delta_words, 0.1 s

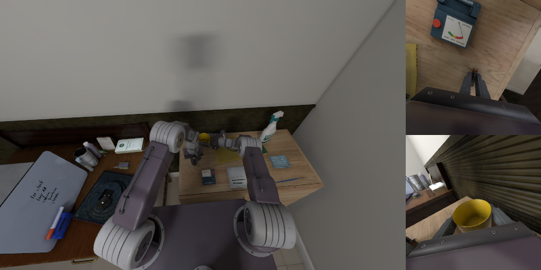R -4 765 614, -84 32 44, 47 0 88, 83. L -56 788 437, 0 100 0, -97 0 -22, 13. Camera 802, 0 76 65, 100 0 0

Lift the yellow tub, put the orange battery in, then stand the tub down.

R up 2 tipaway 0 close 4 L up 3 tipaway 0 close 13
